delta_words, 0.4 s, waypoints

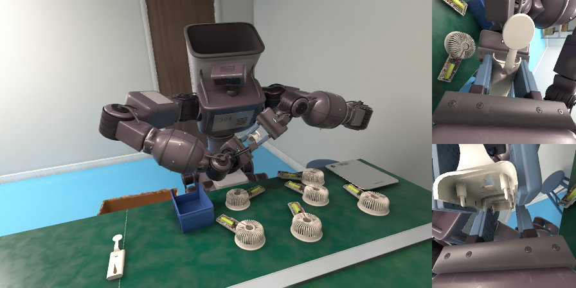R 96 313 803, 66 -13 74, 58 72 -39, 35. L 105 276 748, -80 57 -17, -59 -71 38, 36. Camera 522, -3 36 93, 100 7 0

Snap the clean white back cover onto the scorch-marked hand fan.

R right 0 tipaway 0 close 1 L down 1 tipaway 0 close 1
